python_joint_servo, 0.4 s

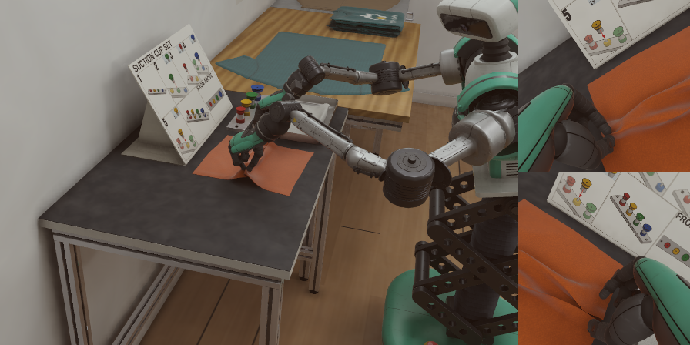R joints 81 9 -60 78 33 -82 58, 653 49 45, 0 13 -99, 100 -1 0, 18, tips 15 24 124, 15 70 126, 6 44 74, -10 40 66, -21 39 60. L joints 81 54 -63 90 63 -63 36, 657 251 41, -1 -14 -99, -100 2 1, 0, tips 16 -39 122, 17 -54 123, 6 -45 63, -11 -43 56, -22 -42 51. Torso joints 150. Base. Camera 315 1503 772, 21 -84 -50, -96 -26 4
right.servo_j([1.406, 0.162, -1.047, 1.356, 0.571, -1.423, 1.018])
right.gripper.move(0.018)
right.move_thumb(0.015, 0.024, 0.124)
right.move_index(0.015, 0.070, 0.126)
right.move_middle(0.006, 0.044, 0.074)
right.move_ring(-0.010, 0.040, 0.066)
right.move_little(-0.021, 0.039, 0.060)
left.servo_j([1.422, 0.951, -1.095, 1.579, 1.107, -1.100, 0.620])
left.gripper.move(0.000)
left.move_thumb(0.016, -0.039, 0.122)
left.move_index(0.017, -0.054, 0.123)
left.move_middle(0.006, -0.045, 0.063)
left.move_ring(-0.011, -0.043, 0.056)
left.move_little(-0.022, -0.042, 0.051)
torso.move(0.150)
base.move(0.000, 0.000, 0.000)

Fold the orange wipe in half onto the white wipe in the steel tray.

right.servo_j([1.383, 0.167, -1.056, 1.357, 0.556, -1.401, 1.024])
right.gripper.move(0.019)
right.move_thumb(0.015, 0.023, 0.124)
right.move_middle(0.006, 0.044, 0.075)
left.servo_j([1.385, 0.950, -1.103, 1.572, 1.086, -1.058, 0.625])
left.move_thumb(0.016, -0.044, 0.121)
left.move_index(0.017, -0.049, 0.121)
left.move_little(-0.022, -0.042, 0.050)
